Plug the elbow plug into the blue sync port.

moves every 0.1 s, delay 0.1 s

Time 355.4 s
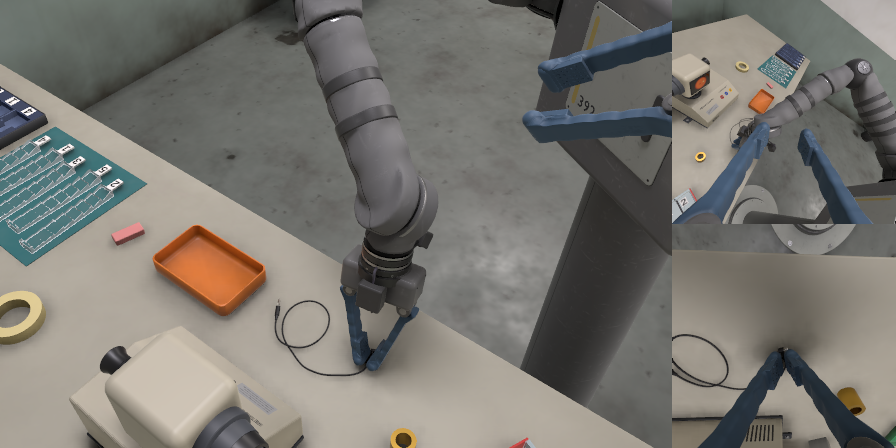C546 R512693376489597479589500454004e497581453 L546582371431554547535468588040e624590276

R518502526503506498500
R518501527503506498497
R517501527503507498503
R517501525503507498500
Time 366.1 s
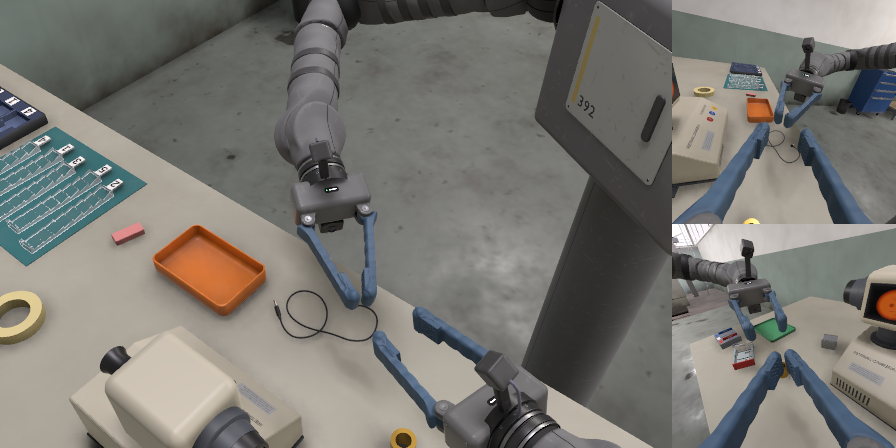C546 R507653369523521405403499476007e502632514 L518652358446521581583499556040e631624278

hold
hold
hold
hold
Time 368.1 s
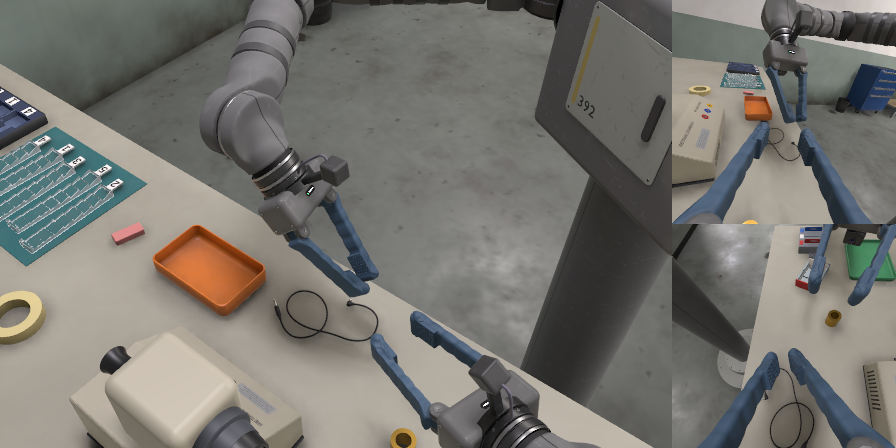C546 R510664386555579474465494406014e491602483 L518654359446521582583500555040e630625278

R502512510501465516500
R502511508497464515500
R502511506495464515500
R503511505494464514500
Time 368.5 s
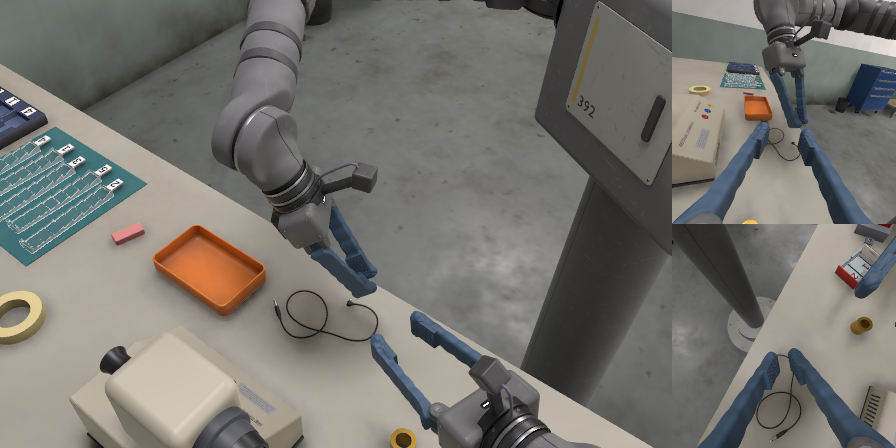C546 R511667388549587491498491400014e491597476 L518654359446521582583500555040e631625278

R503511505493464514500
R503511504493464514500
R502511504493464514500
R502511504493464514500
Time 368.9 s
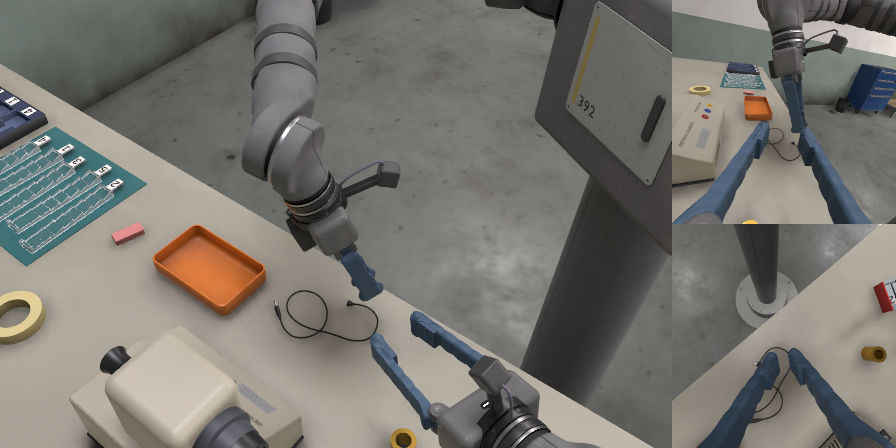C546 R512671390536593501538486408014e492592471 L518654359446521582583500555040e631625278

R502510504493464514500
R502511504493463514500
R502510503493463514500
R502510503493464514500
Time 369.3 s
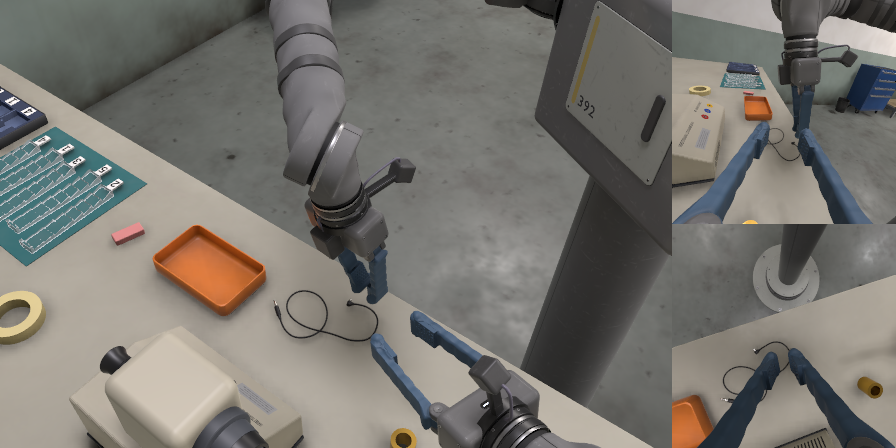C546 R512674391521598505572488431014e493589468 L518654359446521582583500555040e631625278

R502512503492464513500
R503513502490464512500
R504515502489465510500
R505517501487465508500e501489511
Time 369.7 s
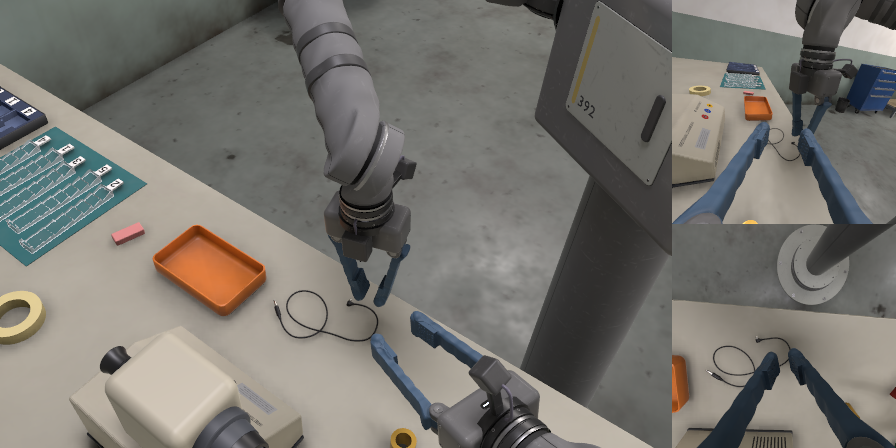C546 R513678392505600501593495465014e493586468 L518654359446521582583500555040e631625278

R506519500487467505500e509463500
R507519500487471503500e524431479
R505514501490478502500e534421465
R501508502493488501500e529440470
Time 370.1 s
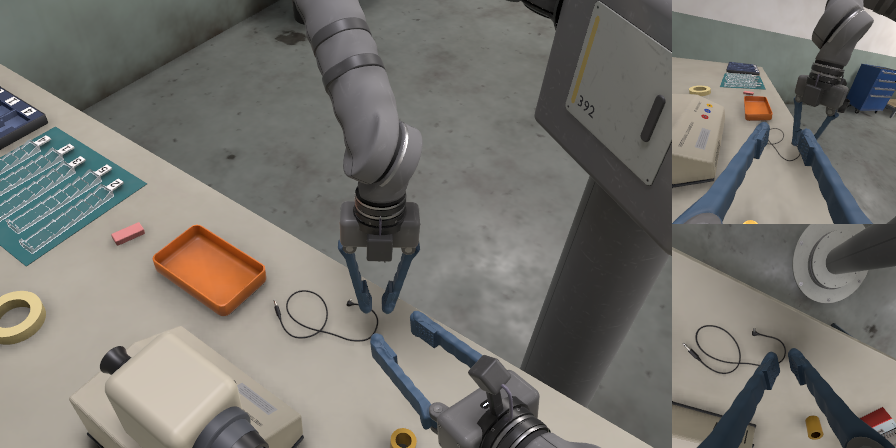C546 R515684391501599488600499500014e495577468 L518654359446521582583500555040e631625278

hold
hold
hold
hold
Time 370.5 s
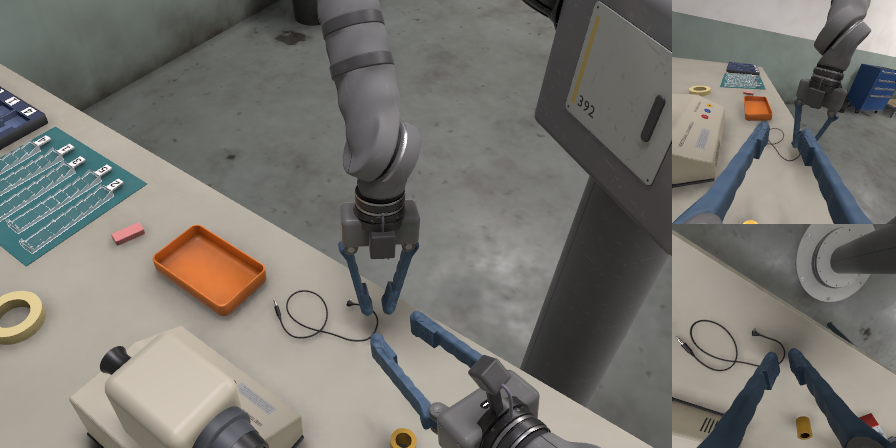C546 R515685392501599484600500507014e502562461 L518654359446521582583500555040e630625278

hold
R495488504502509500506e498499511
R489477509504518499500e496499522
R484469516505525497500e494500535
R481468520504527495500e494499541 L500501502499500500482
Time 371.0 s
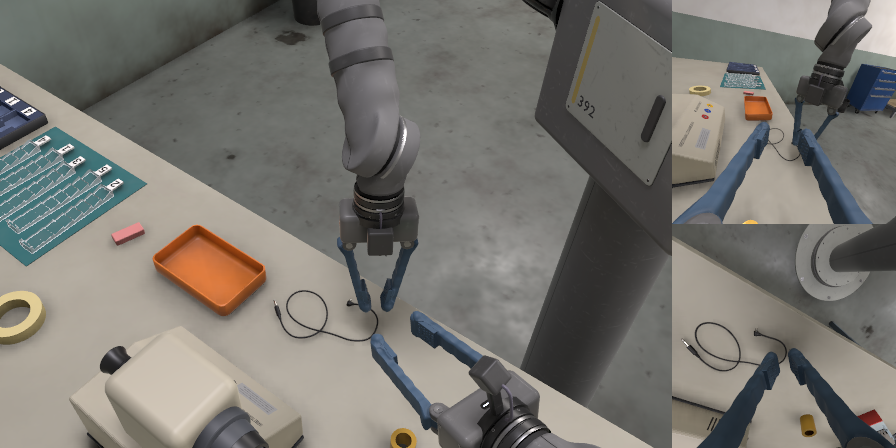C546 R514683393500599485600500500014e502562463 L518654359446521582583500555040e631625278

R480471524502527492500e492506549 L498506508494497495500
R479475526499526491500e492511555 L496511516488495490500
R479479527497524489500e493514559 L494513521485492486500
R479483527495523489500e495518561 L493513523483491486500
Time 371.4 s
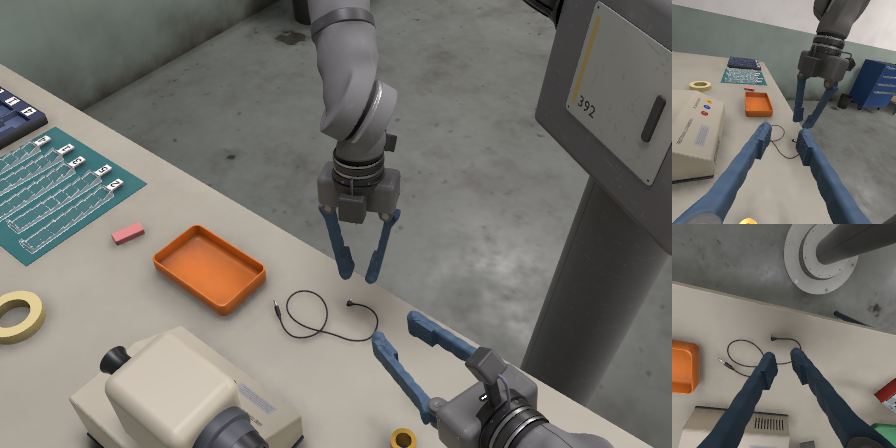C546 R507673401504599487594492468020e499564482 L517656362445530578582499557022e627621277

R480484528494522488500e497524564 L493512522483491486500
R479485530493522488500e501526566 L493512523482491485500
R477484533492523487500 L492513523481490484500
R475483534491525486500e511528569 L491516525479489482500
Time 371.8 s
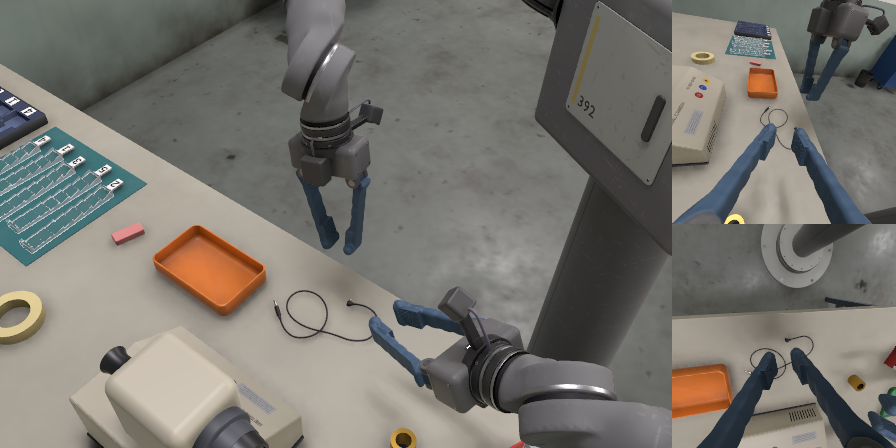C546 R501667409512597478582478448020e499571502 L516660370446552567577497564022e615614276

R473482537490527484500e515533570 L490518526478488481500
R472482538490528484500e520533567 L490521529478488480500
R470481539490528484500e524529562 L492524532478489479500
R470480539490528484500e526524556 L495527534478490478500
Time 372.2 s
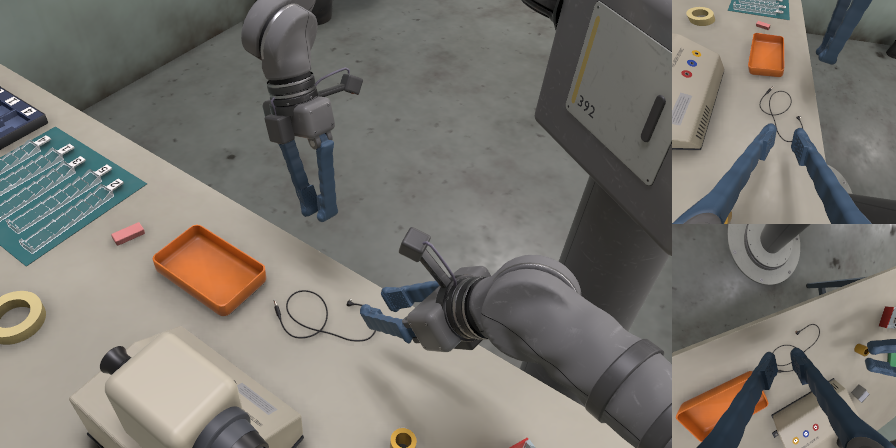C546 R493662419519592466563462432020e503578518 L514666378452572550570498572022e597611280

R470480539490528484500e528521551 L497530536478491477500
R476484532491523486500 L499532535479492476500
R485490521494515491500 L500532533480494477500
L499532527482495478500
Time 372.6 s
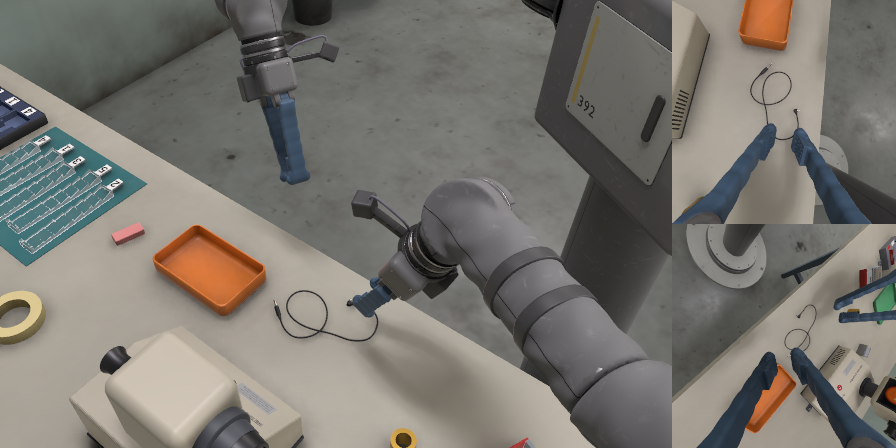C546 R484656431521584450533446423020e511585535 L512675388468591527562499578022e568606295

L498531522483497479500
L498525515487498484500
L499515509492499490500
L500507504
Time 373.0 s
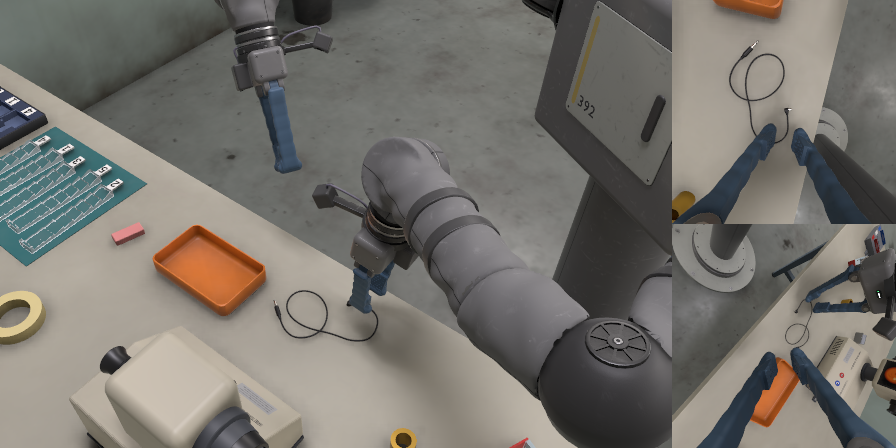C546 R483655433521582447526443422020e513587538 L512684396489599508558500581022e550604314

hold
hold
hold
L500501500500500500496
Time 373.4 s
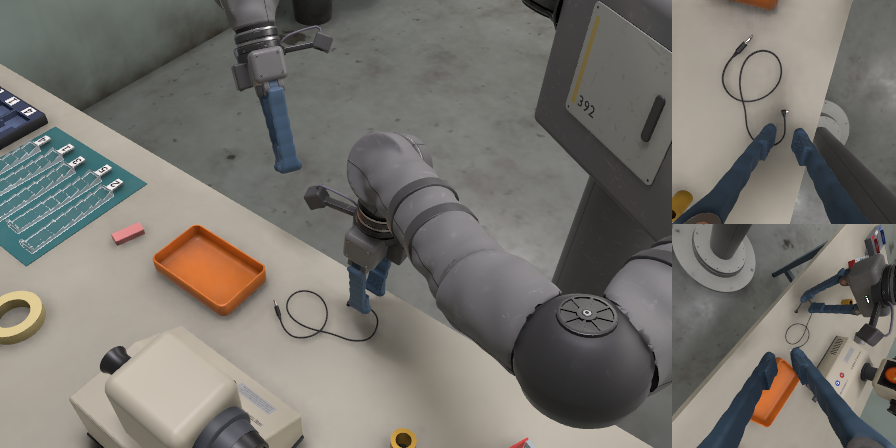C546 R483655433521582447526443422020e513587538 L512686397493600505558500582022e547603318

L500507500
L500514500
L500518500
L500517500
L500514501
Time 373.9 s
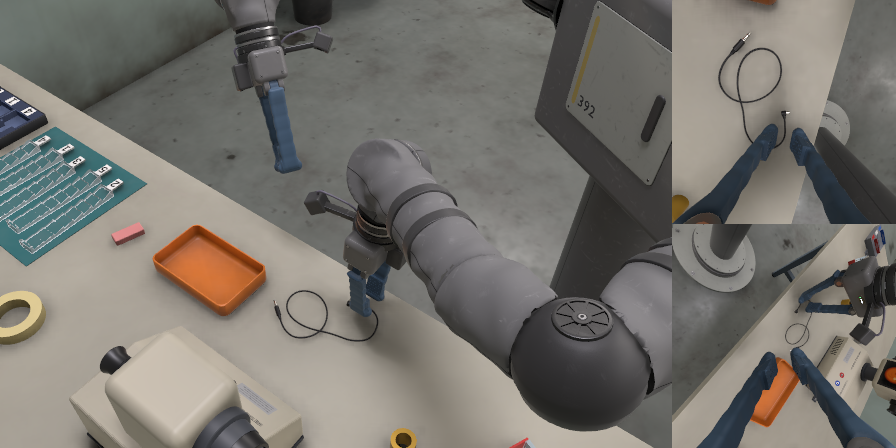C546 R483655433521582447526443422020e513587538 L512689397493600505558500582018e547605318

L500512501
hold
hold
hold
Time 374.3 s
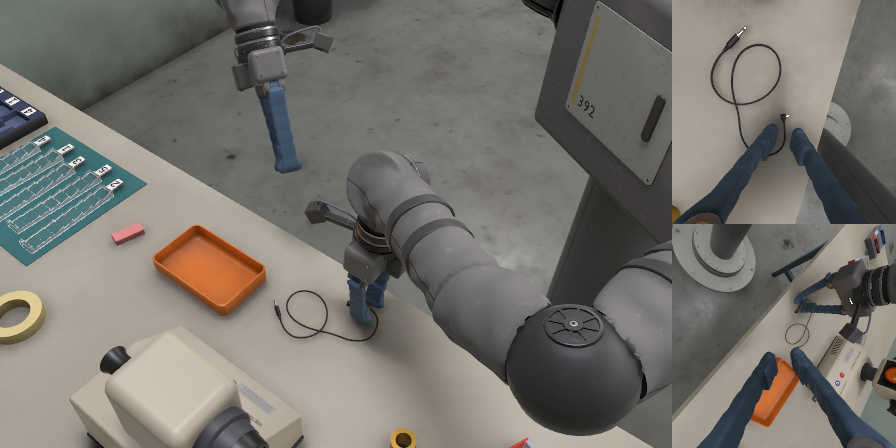C546 R483655433521582447526443422020e513587538 L512693397493600505558500582018e547608319

L500501500500500500491
L500501500500500500491
L500501500500500500491
hold
L500501500500500500491
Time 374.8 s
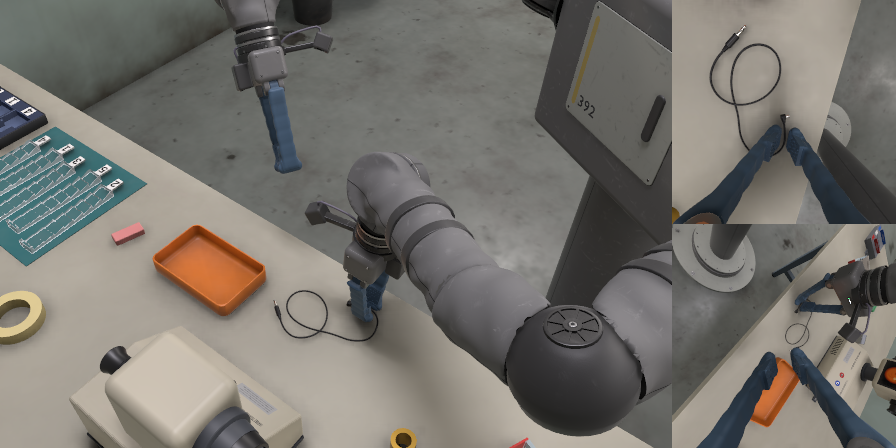C546 R483655433521582447526443422020e513587538 L512694397493600505558500582009e547608319

hold
hold
hold
hold
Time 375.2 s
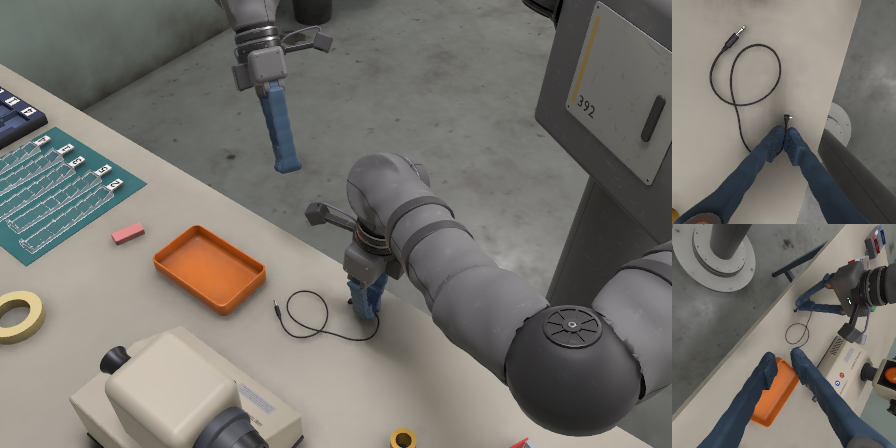C546 R483655433521582447526443422020e513587538 L512694397493600505558500582001e547608319

hold
hold
hold
hold
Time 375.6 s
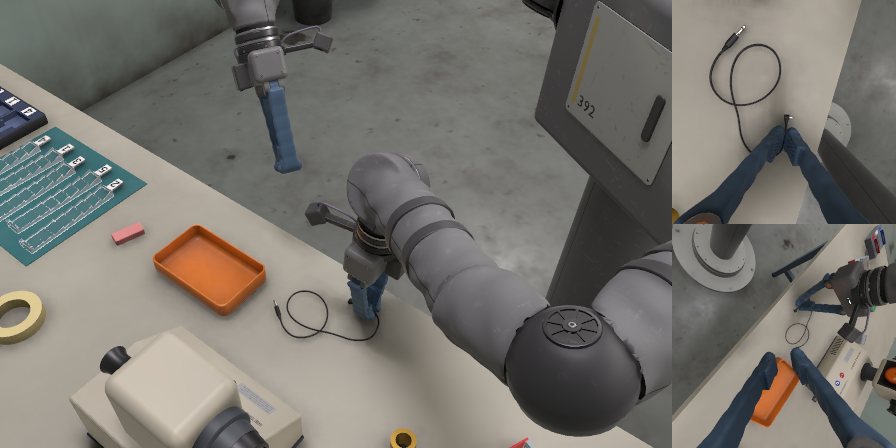C546 R483655433521582447526443422020e513587538 L512694397493600505558500582001e547608319

hold
hold
hold
hold
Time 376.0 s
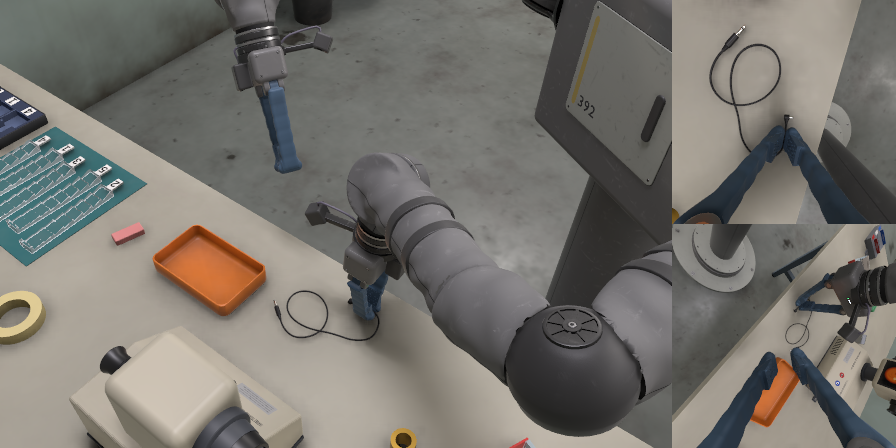C546 R483655433521582447526443422020e513587538 L512694397493600505558500582001e547608319

L500497499
L500493499
L500488500
L500485500
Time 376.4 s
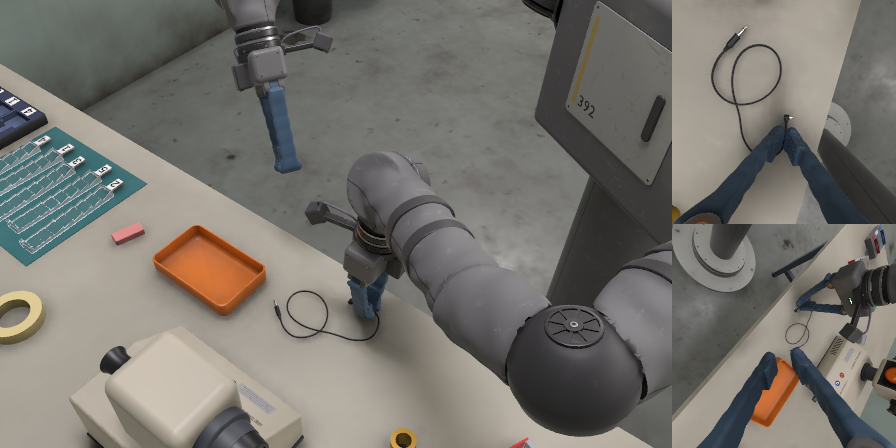C546 R483655433521582447526443422020e513587538 L512692397493600505558500582001e547607318

L500482500
L500482500
L500486500
hold
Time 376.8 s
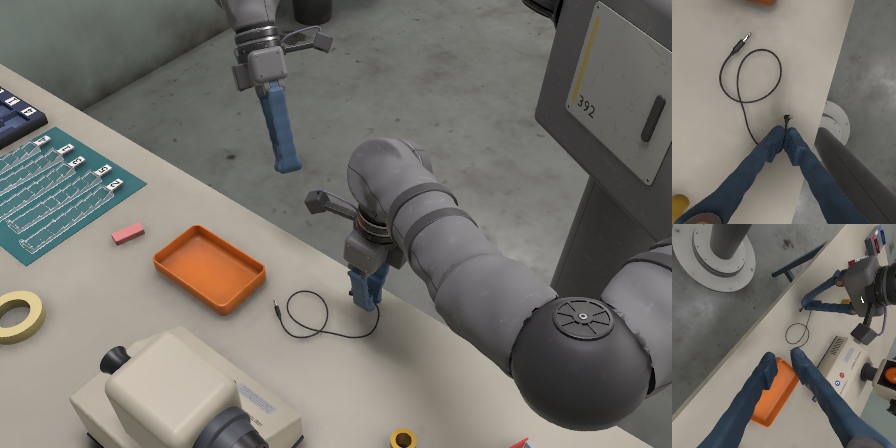C546 R483655433521582447526443422020e513587538 L512687397493600505558500582001e547605318

hold
hold
hold
hold
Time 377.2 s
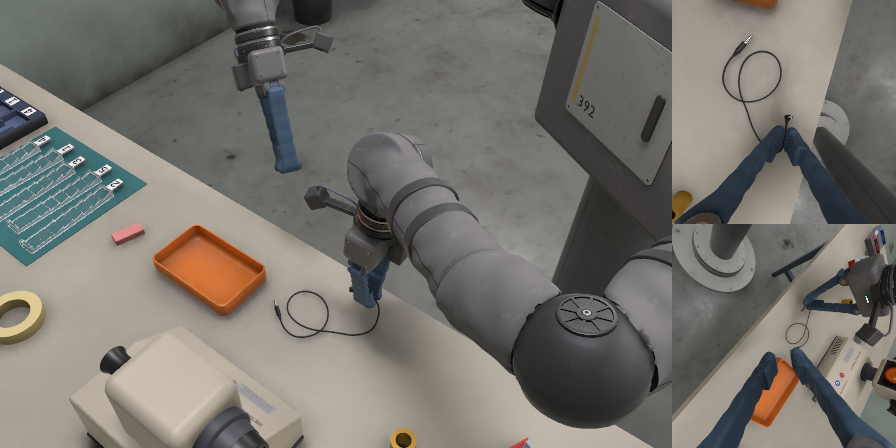C546 R483655433521582447526443422020e513587538 L512686397493600505558500582001e547603318

hold
hold
hold
hold
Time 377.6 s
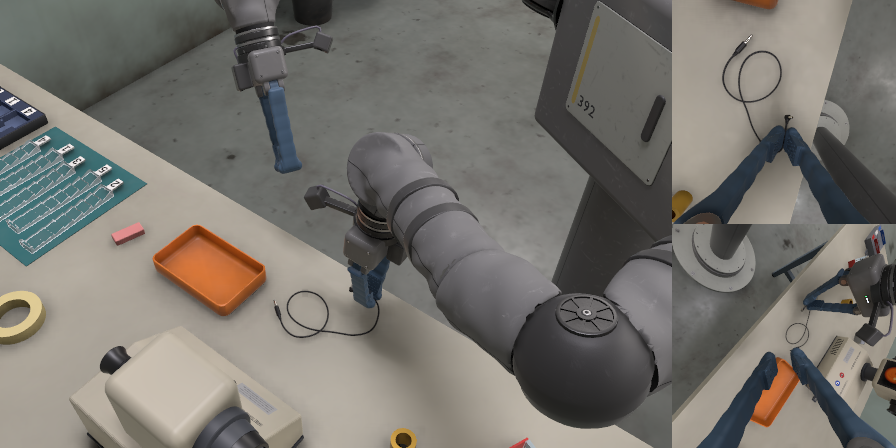C546 R483655433521582447526443422020e513587538 L512686397493600505558500582001e547603318

hold
hold
hold
hold
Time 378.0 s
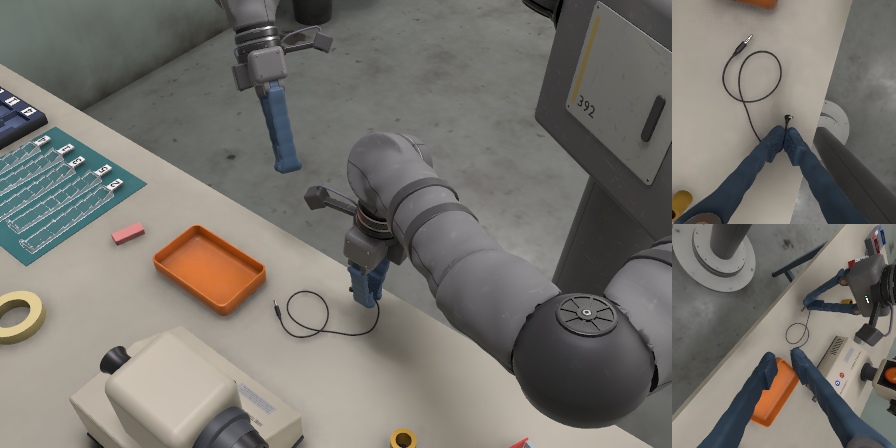C546 R483655433521582447526443422020e513587538 L512686397493600505558500582001e547603318

hold
hold
hold
hold
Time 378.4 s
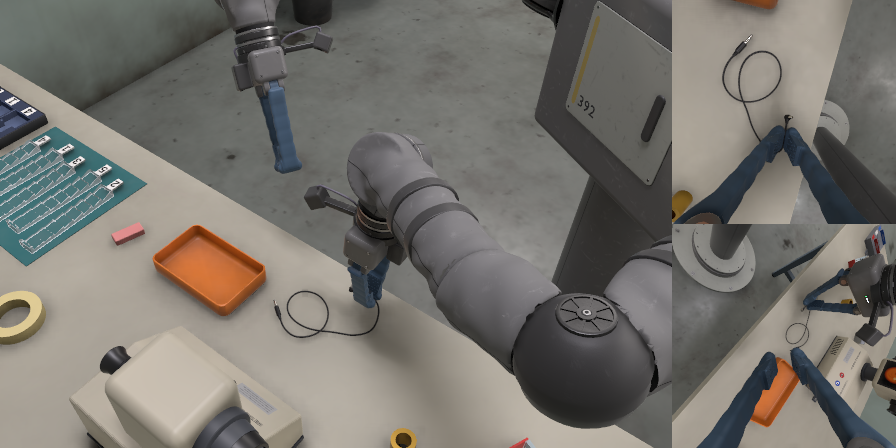C546 R483655433521582447526443422020e513587538 L512686397493600505558500582001e547603318

hold
hold
hold
hold
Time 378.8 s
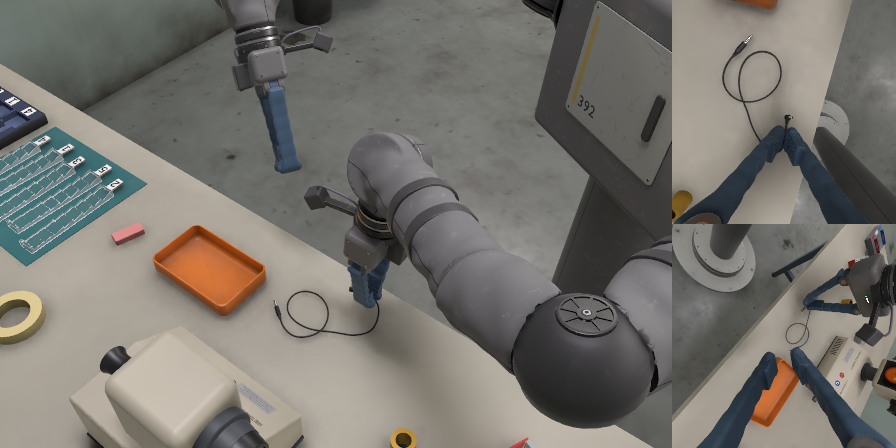C546 R483655433521582447526443422020e513587538 L512686397493600505558500582001e547603318

hold
hold
hold
hold
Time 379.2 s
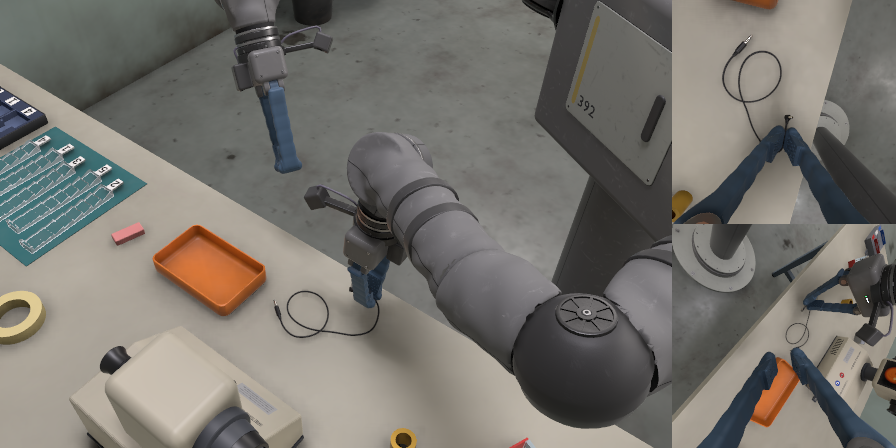C546 R483655433521582447526443422020e513587538 L512686397493600505558500582001e547603318

hold
hold
hold
hold
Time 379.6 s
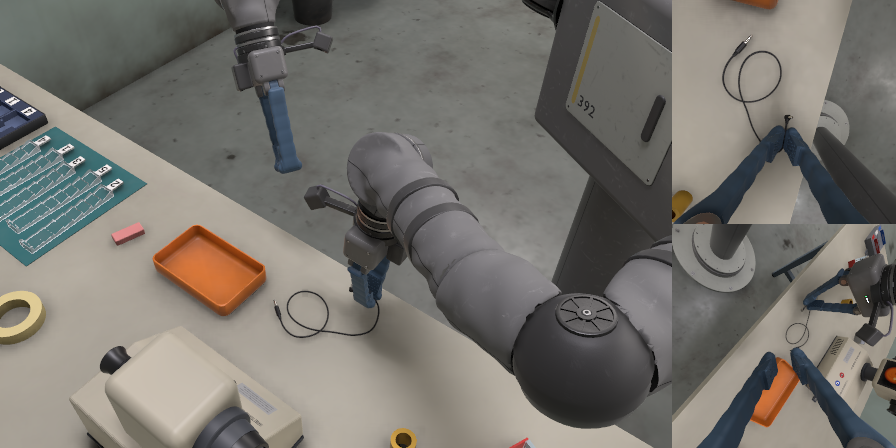C546 R483655433521582447526443422020e513587538 L512686397493600505558500582001e547603318

hold
hold
hold
hold
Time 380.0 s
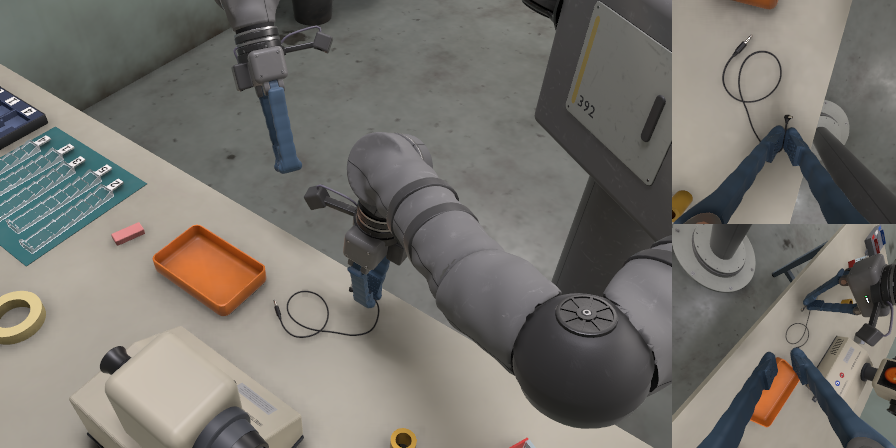C546 R483655433521582447526443422020e513587538 L512686397493600505558500582001e547603318

hold
hold
hold
hold
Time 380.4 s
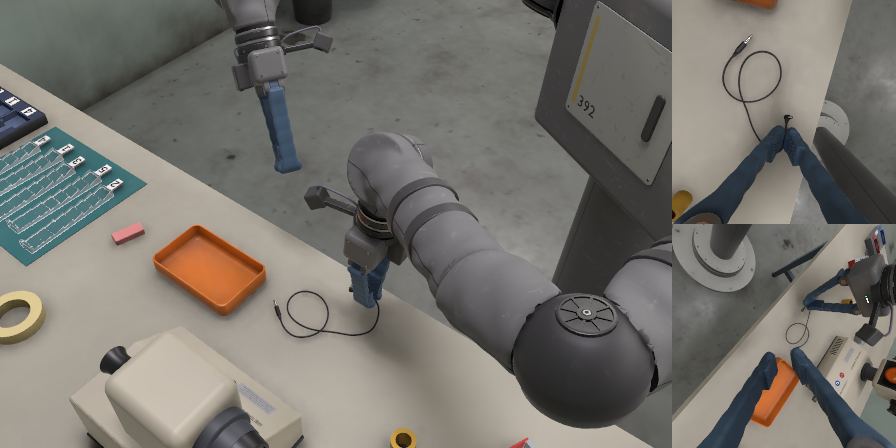C546 R483655433521582447526443422020e513587538 L512686397493600505558500582001e547603318

hold
hold
hold
hold
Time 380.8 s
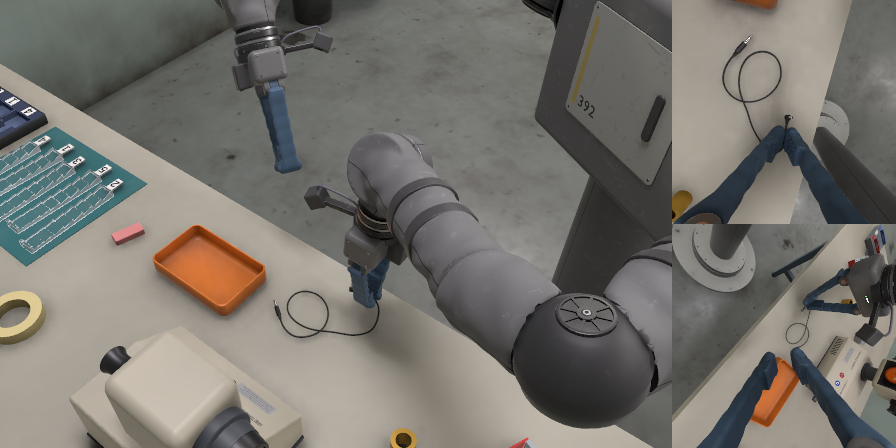C546 R483655433521582447526443422020e513587538 L512686397493600505558500582001e547603318

hold
hold
hold
hold
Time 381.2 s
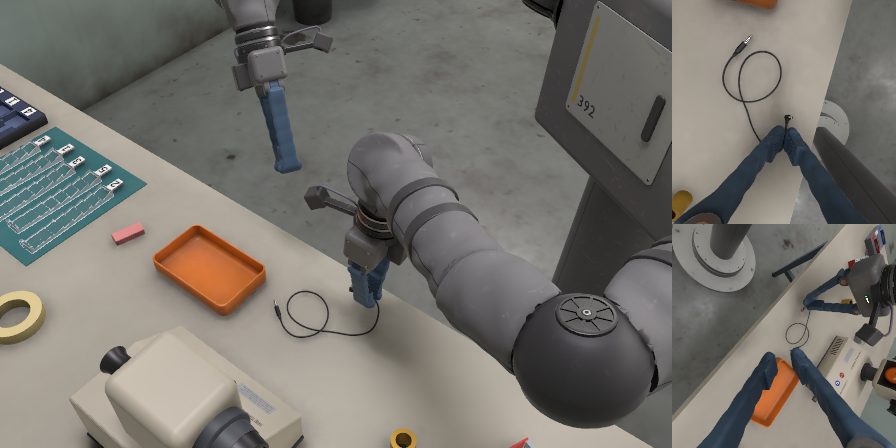C546 R483655433521582447526443422020e513587538 L512686397493600505558500582001e547603318

hold
hold
hold
hold
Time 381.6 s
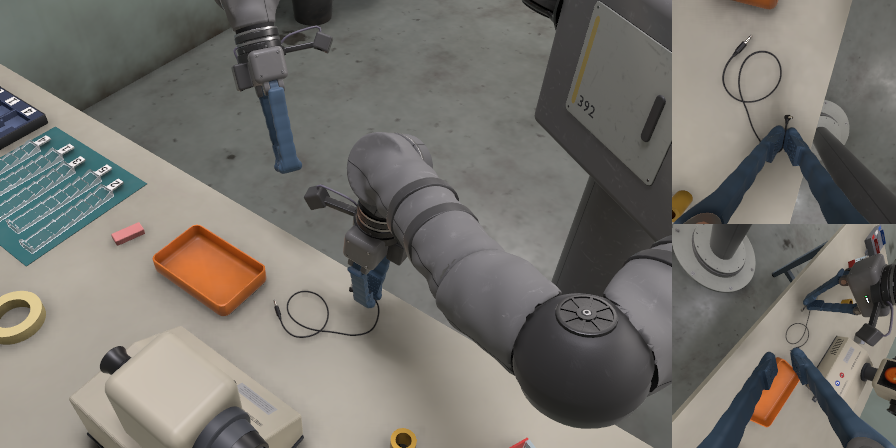C546 R483655433521582447526443422020e513587538 L512686397493600505558500582001e547603318

hold
hold
hold
hold
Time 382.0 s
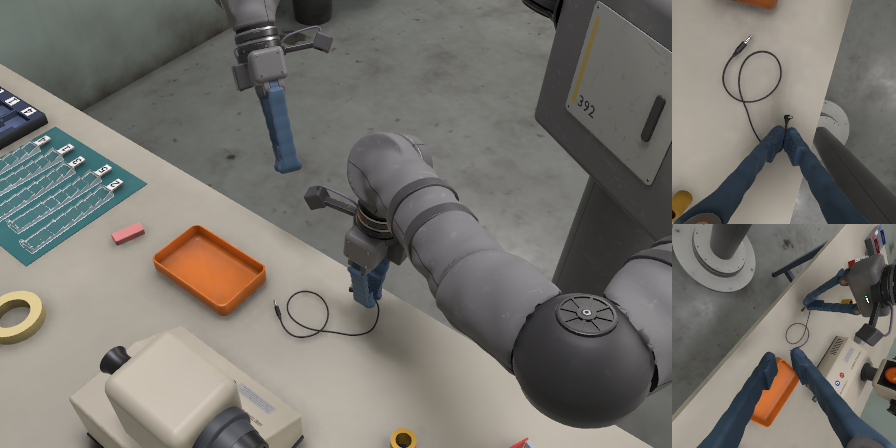C546 R483655433521582447526443422020e513587538 L512686397493600505558500582001e547603318

hold
hold
hold
hold
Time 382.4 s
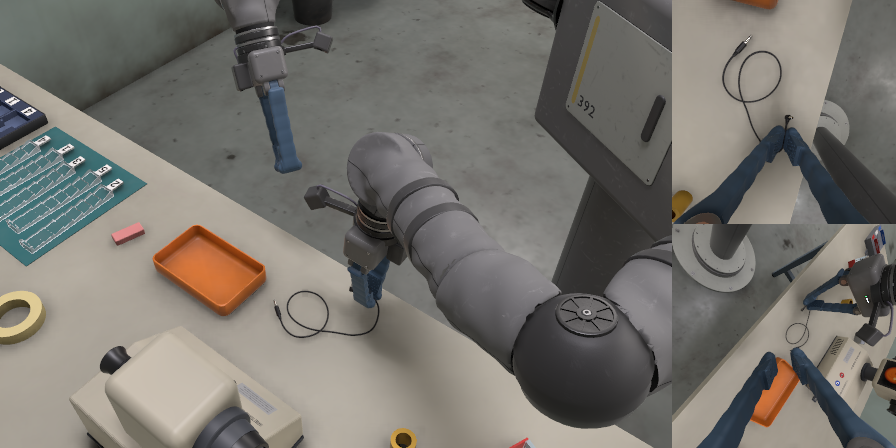C546 R483655433521582447526443422020e513587538 L512686397493600505558500582001e547603318

hold
hold
hold
hold
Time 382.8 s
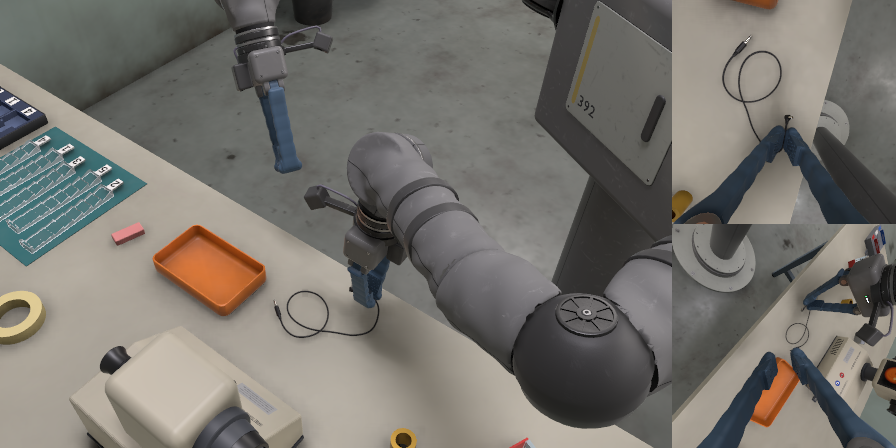C546 R483655433521582447526443422020e513587538 L512686397493600505558500582001e547603318

hold
hold
hold
hold
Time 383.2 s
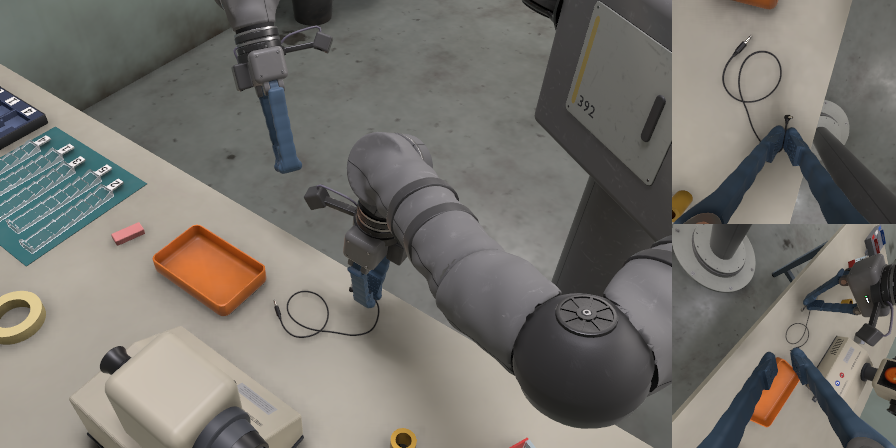C546 R483655433521582447526443422020e513587538 L512686397493600505558500582001e547603318

hold
hold
hold
hold
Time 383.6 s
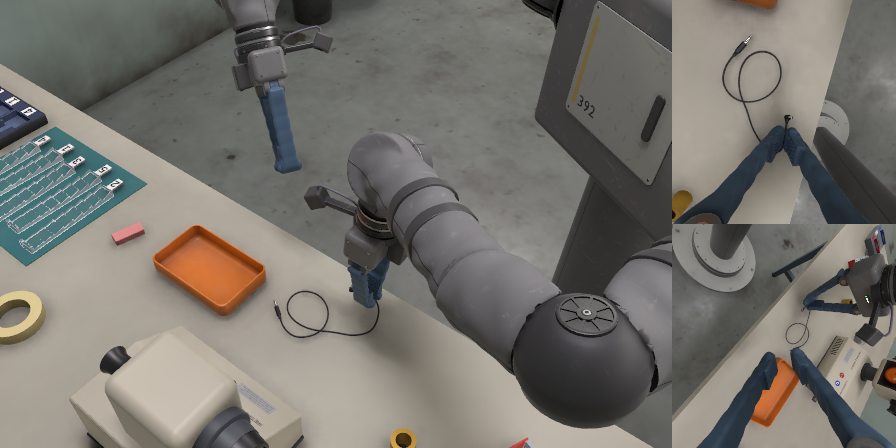C546 R483655433521582447526443422020e513587538 L512686397493600505558500582001e547603318

hold
hold
hold
hold
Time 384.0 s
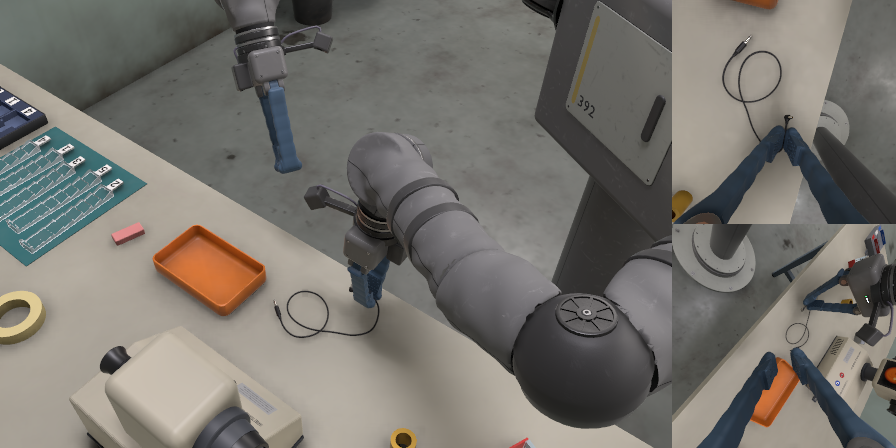C546 R483655433521582447526443422020e513587538 L512686397493600505558500582001e547603318

hold
hold
hold
hold
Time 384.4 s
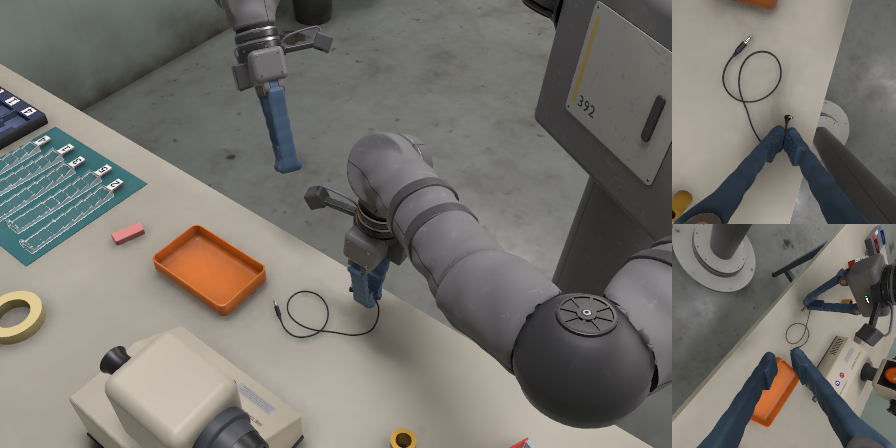C546 R483655433521582447526443422020e513587538 L512686397493600505558500582001e547603318

hold
hold
hold
hold
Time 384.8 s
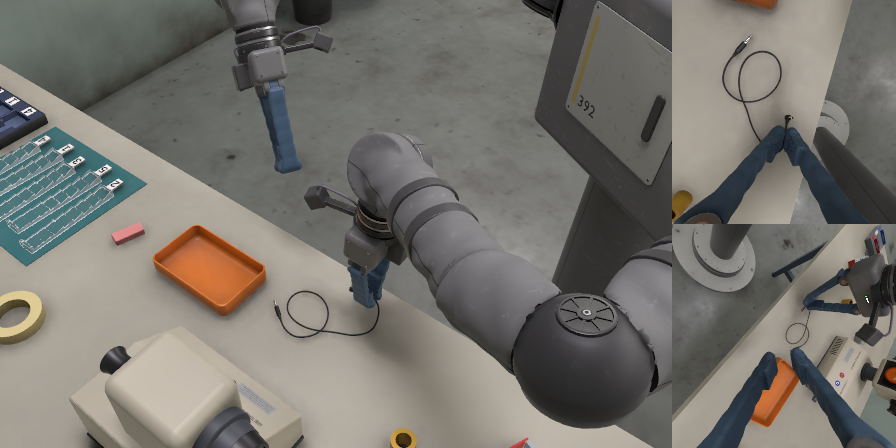C546 R483655433521582447526443422020e513587538 L512686397493600505558500582001e547603318

hold
hold
hold
hold
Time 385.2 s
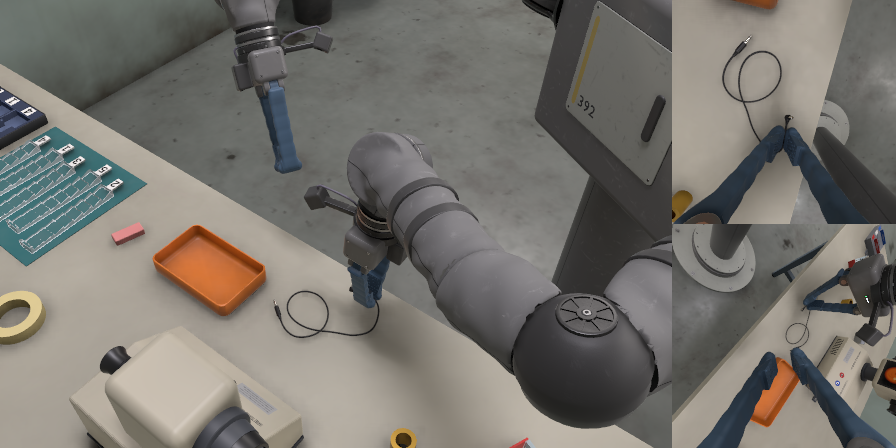C546 R483655433521582447526443422020e513587538 L512686397493600505558500582001e547603318

hold
hold
hold
hold
